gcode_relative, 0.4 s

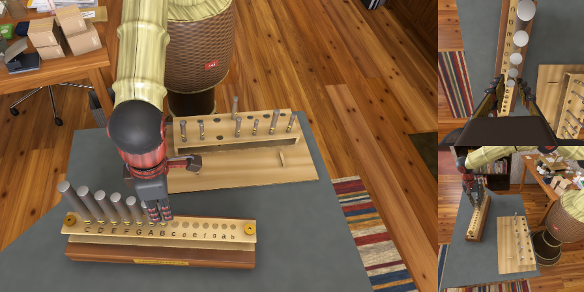R 701 -422 220, 0 0 -100, -93 37 0, 31. Camera 1012 -478 860, -49 32 -81, 52 85 2

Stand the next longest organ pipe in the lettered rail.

G91 G1 X-1.5 Y5.9 Z43.8 A0.1 B0.1 C0.0 S30.6
